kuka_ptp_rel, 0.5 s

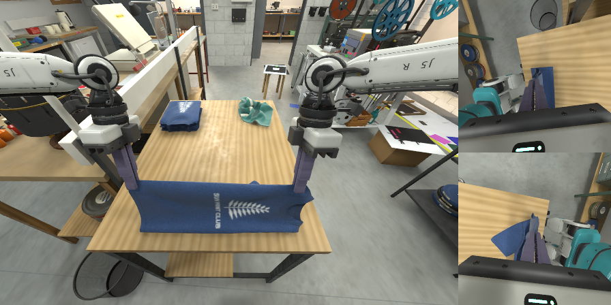R joints 121 35 -123 102 -52 83 -37, 378 -179 962, -31 0 -95, -95 0 31, 4. L joints 120 46 -123 100 -58 90 -46, 388 253 962, -32 0 -95, 95 -1 -32, 4. Torso joints 343. Base. Head 0 45. Camera 151 0 1314, 71 0 -71, 0 -100 0

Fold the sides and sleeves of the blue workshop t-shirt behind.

R: PTP_REL {A1 -4.54, A2 -4.00, A3 -1.10, A4 -9.33, A5 1.13, A6 1.22, A7 -5.35}
R: GRIP(0.9)
L: PTP_REL {A1 -5.43, A2 -4.81, A3 0.18, A4 -9.86, A5 0.61, A6 0.62, A7 -4.90}
L: GRIP(3.0)
